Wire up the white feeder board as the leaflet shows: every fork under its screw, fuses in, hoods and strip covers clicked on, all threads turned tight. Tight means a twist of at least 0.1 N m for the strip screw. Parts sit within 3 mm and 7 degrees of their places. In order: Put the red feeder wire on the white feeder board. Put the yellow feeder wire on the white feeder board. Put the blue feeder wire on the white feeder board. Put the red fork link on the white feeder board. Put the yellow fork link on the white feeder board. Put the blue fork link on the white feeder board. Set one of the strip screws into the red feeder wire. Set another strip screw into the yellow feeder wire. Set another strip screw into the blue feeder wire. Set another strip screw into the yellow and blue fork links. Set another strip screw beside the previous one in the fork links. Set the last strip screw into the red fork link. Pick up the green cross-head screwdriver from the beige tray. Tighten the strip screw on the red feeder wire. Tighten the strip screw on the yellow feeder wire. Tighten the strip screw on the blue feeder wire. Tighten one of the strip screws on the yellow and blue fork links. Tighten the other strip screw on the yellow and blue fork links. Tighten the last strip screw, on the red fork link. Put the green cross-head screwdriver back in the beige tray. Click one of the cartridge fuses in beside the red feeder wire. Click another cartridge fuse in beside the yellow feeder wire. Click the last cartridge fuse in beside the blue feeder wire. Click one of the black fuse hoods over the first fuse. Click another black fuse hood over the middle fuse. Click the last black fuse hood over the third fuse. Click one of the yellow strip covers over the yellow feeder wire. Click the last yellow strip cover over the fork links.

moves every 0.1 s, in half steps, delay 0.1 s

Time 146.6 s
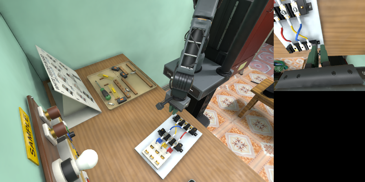C546 R550652359500600501433500574010e571538412

R532522471
R514532488
R502526497
R500510500
hold
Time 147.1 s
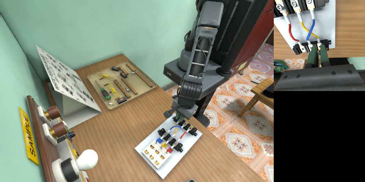C546 R556657354500600500433500574010e573542406

hold
R500510500
R500520500
R500524500
R498520499
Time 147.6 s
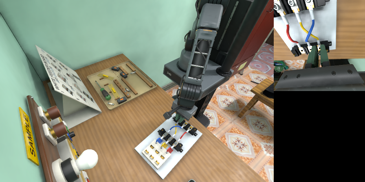C546 R556660354500600500433500574010e572543405

R500512500
R500504500
hold
hold
R500502500500500500508
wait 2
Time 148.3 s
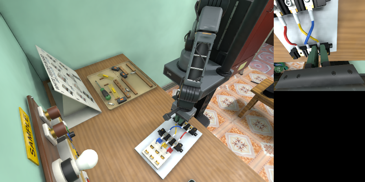C546 R556662354500600500433500574010e572544403

hold
hold
hold
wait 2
R499478502500500500504
R495454504
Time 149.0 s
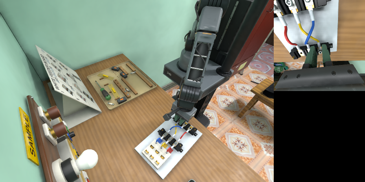C546 R556662354500600500433500574018e572544403

R481450515
R463462529
R439472544502504501500
R421478558500506500500
R412484566500506500500
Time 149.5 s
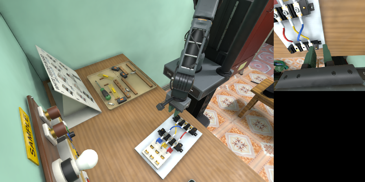C546 R546651361500600500434500575022e571538412

R411488568500506500500
R411492568502506501500
R411496568502506501500
R409498567502506501500
R408502568502506501500
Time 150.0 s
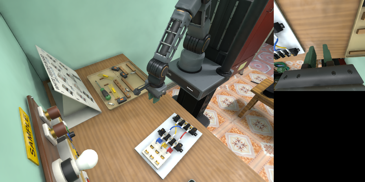C546 R523649379501600500438501578022e563537421

R409506567502504501500
R409510567500506500500
R410514565500506500500
R409520567502506501500
R414530563500504503500
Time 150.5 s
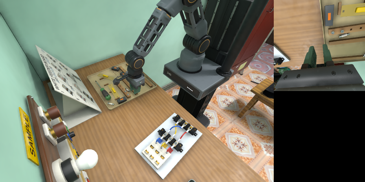C546 R499651396501600499442501581022e551540426

R422540559500504503500
R443544542
R467542523
R487528508
hold
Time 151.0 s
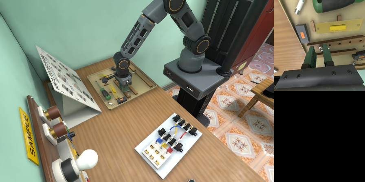C546 R484661407500600500444500583022e538548429

hold
hold
R501512498
R501522498501502498500
R501526498
R500522500500500500500
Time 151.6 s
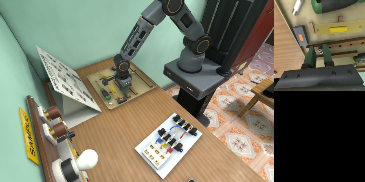C546 R484664407500600500444500583022e536550428

hold
R500504500
R500500500
R500500500500500500494
hold
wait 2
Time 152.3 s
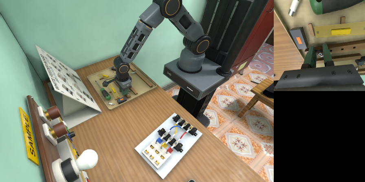C546 R484667407500600500444500583022e535552428

hold
R500500500500500500495
hold
R500500500500500500497
hold
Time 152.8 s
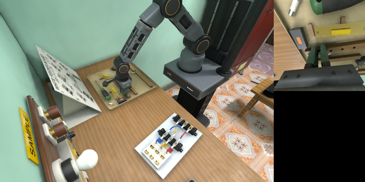C546 R484667407500600500444500583011e535552428

R500500500500500500497
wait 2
R501476498
R505454496
R523446483
R544454465
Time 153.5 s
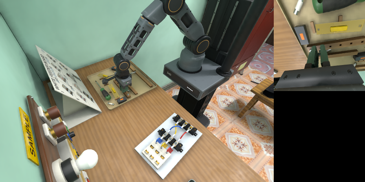C546 R485660406500600500444500583010e537549428

R564464448500496500500
R579472439500494500500
R585480434
R586484433500496497500
R588490434500494497500
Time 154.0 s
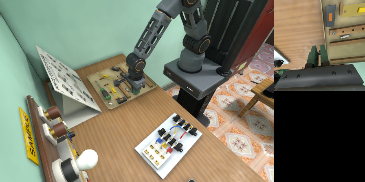C546 R504652392500600500442499581010e551541425

R589494432498494499500
R588496431500494500500
R588496431500494500500
R588498431498494499500
R586502433498494499500
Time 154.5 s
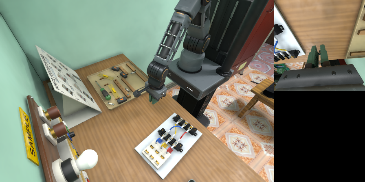C546 R527651374500600501438499578010e562538419

R588504431500494497500
R588504431501494498500
R588504431500494500500
R586504433498496499500
R574504443498496499500
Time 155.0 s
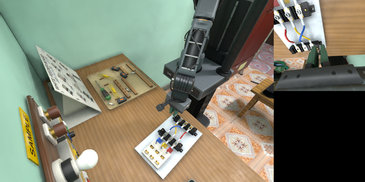C546 R551651357500600501434499575010e571539411

R557508455
R533522473
R514534488
R502526497
hold
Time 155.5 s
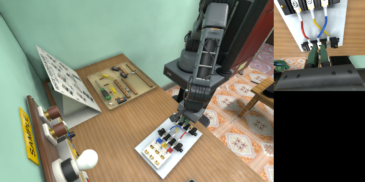C546 R561656349500600501433499574010e575543404

hold
hold
R499510502
R499520502
R500524500
R500522500
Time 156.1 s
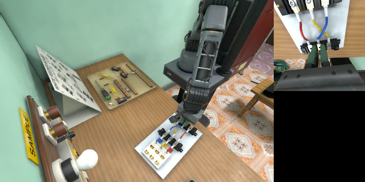C546 R561659349500600501433500574010e575544402

R500514500
hold
hold
hold
R500500500500500500508
hold
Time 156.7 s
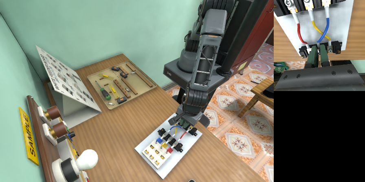C546 R561662349500600501433500574010e574546400

hold
hold
hold
hold
R499476502500500500504
R495454504
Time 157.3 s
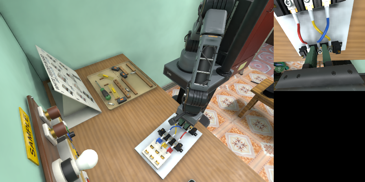C546 R561662349500600501433500574022e574546400

R481450515
R463464529
R442474546501504498500
R424478560500506500500
R415482569500506500500
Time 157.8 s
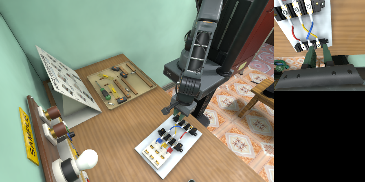C546 R552651356501600500434500575022e573540409

R414488567500506500500
R414492567500506500500
R414496570502506501500
R415498569502506501500
R414502567502506501500
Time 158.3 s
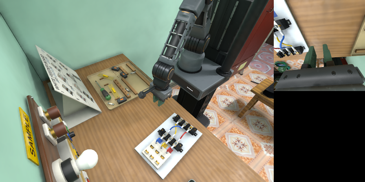C546 R529649374501600500438501579022e565537419

R411506568
R412510569502504501500
R412516569500506503500
R414522567500506503500
R418530565502506501500
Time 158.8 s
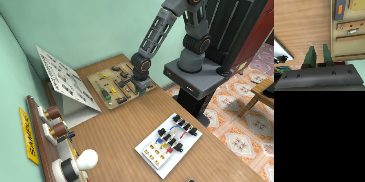C546 R506651392501600500442501581022e555539425

R425538559
R447544540500502500500
R470542523
R487528508
hold
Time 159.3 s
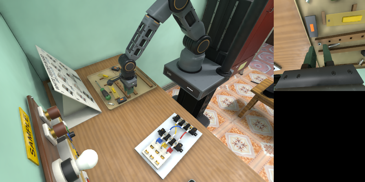C546 R492661403501600500444501583022e542546427

hold
hold
R501510498500502503500
R501522498
R503526500
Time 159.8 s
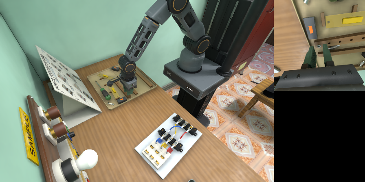C546 R492663402500600500445500583022e540547426

R500522500
hold
R500504500
hold
R500500500500500500494
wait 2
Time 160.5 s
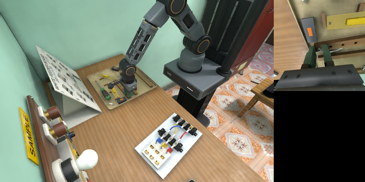C546 R492666402500600500445500583022e538549425

hold
R500500500500500500494
R500500500500500500494
R500500500500500500496
R500500500500500500497
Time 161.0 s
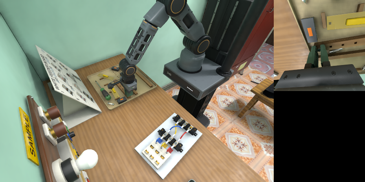C546 R492666402500600500445500583010e538549425

hold
R499500502500500500497
hold
R500500500
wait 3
R503478500
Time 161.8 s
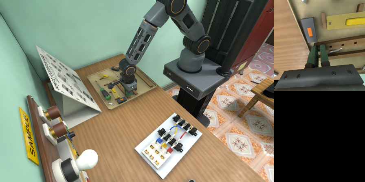C546 R492666402500600500445500583010e538549425

R508456496
R527446481500498500500
R549452462
R567462448500496500500
R578470441500496500500
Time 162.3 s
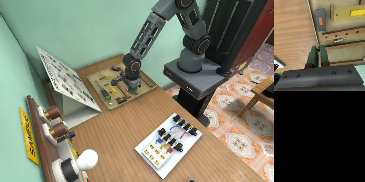C546 R499656397499600500444500583010e546543426

R584478436501494498500
R585484434501494498500
R587490435498494499500
R587492435498494499500
R587496435
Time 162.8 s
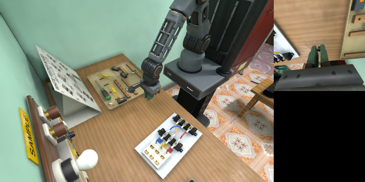C546 R522651381499600500440499580010e560538422

R585498434500496497500
R586500433500494497500
R585500434498494499500
R588502434500494500500
R587504435500494500500
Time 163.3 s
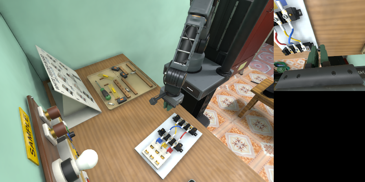C546 R544650364500600500436500577010e569537415

R586506433500494497500
R585506434500494497500
R572506444
R558510456
R533522473
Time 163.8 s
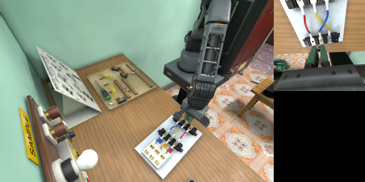C546 R566652348500600501433499574010e577540406

R515532486
R502524497
R500508500
hold
hold
R500510500
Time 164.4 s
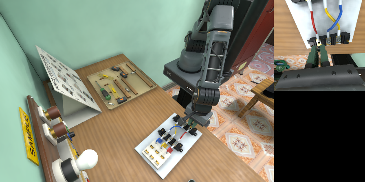C546 R569657346500600501433500574010e578544402

R500522500
R500526500497498500500
R500522500
R499512502
R500506500
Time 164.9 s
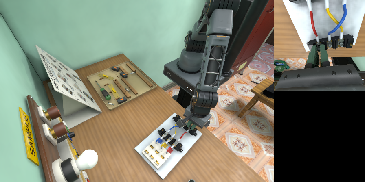C546 R569661346500600500432501573010e578546399

hold
hold
R500500500500500500508
hold
hold
hold
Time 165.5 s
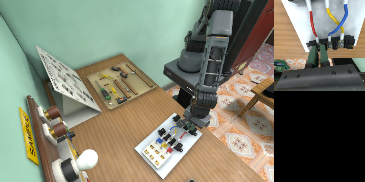C546 R569662346500600499432501573010e578546399

hold
hold
R500476500500500500524
R495456504
R477450510500502500500
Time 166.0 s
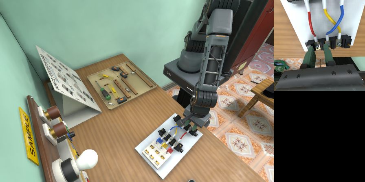C546 R568659346500600500432500574031e578545400

R453464525500506500500
R428476536500520500500
R413480545500536500500
R405484549500546500500
R404486550502548501500
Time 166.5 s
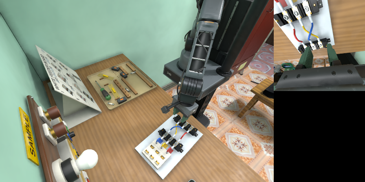C546 R552651354500600499447501585042e573540409

R403490552502550501500
R403492552500550500500
R404494550500548500500
R404496550502548501500
R403500552502550501500
